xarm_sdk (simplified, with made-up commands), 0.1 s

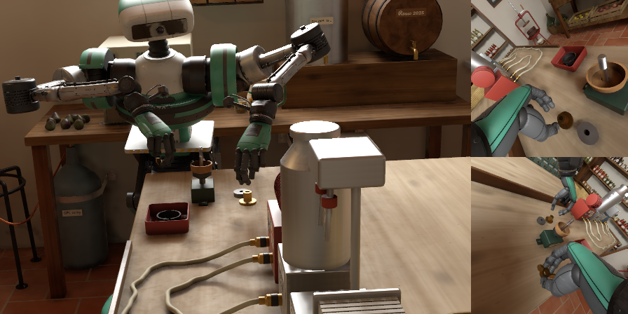R 442 49 73, -1 0 -100, 68 73 -1, 13, tips 16 30 124, 24 58 126, 7 56 125, -10 43 56, -22 42 51. L 590 288 71, 0 -1 -100, -94 34 0, 29, tips 15 -25 125, 24 -69 125, 6 -69 125, -10 -40 66, -22 -39 60. Base. Camera 2283 372 640, -95 -6 -29, -6 100 -4
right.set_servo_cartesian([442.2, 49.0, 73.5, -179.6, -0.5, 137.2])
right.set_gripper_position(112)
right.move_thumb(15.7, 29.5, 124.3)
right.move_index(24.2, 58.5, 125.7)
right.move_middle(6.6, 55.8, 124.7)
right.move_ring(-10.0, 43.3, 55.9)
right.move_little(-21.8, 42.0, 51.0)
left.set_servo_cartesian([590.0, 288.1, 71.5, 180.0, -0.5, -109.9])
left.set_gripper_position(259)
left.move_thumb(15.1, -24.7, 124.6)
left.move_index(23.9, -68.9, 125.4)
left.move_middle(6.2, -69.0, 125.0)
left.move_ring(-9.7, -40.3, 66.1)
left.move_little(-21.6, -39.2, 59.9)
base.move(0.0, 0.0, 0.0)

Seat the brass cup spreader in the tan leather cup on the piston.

right.set_servo_cartesian([442.2, 49.1, 73.5, -179.6, -0.5, 137.2])
right.set_gripper_position(0)
right.move_thumb(17.3, 36.9, 122.6)
right.move_index(22.7, 51.2, 123.4)
right.move_middle(6.7, 55.6, 124.6)
right.move_ring(-10.1, 43.0, 55.8)
right.move_little(-21.2, 41.2, 51.8)
left.set_servo_cartesian([589.3, 287.9, 66.0, 180.0, -0.5, -109.9])
left.set_gripper_position(254)
left.move_thumb(15.1, -24.9, 124.2)
left.move_index(23.9, -68.9, 125.3)
left.move_middle(6.2, -69.0, 124.9)
left.move_ring(-9.7, -40.4, 66.2)
left.move_little(-21.5, -39.1, 59.9)
base.move(0.1, 0.0, 0.0)
